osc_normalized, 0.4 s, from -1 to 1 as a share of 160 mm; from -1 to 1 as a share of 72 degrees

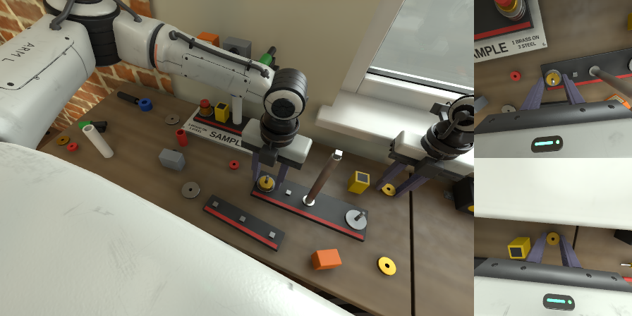R 553 -190 17, 0 0 -100, 0 -100 0, 35. L 414 97 42, 0 0 -100, 1 -100 0, 48. Base. Head 28 54. Camera 135 34 514, 52 28 -81, 47 -88 0

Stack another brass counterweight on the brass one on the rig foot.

[-0.090, 0.171, 0.328, 0.000, 0.000, 0.000, 1.00, 0.037, 0.242, 0.271, 0.001, -0.004, 0.089, -0.01, 0.000, 0.000, 0.000, 0.000, 0.000]
